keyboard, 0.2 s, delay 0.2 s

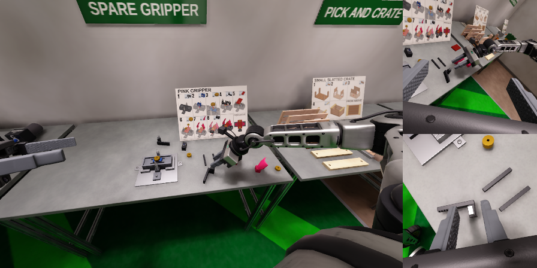R 58 444 381, -56 81 19, 33 0 95, 31. L -274 184 192, 81 20 55, 59 -37 -72, 110. Base. Camera 525, 0 61 79, 100 0 0

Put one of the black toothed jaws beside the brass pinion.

R> a3 f14
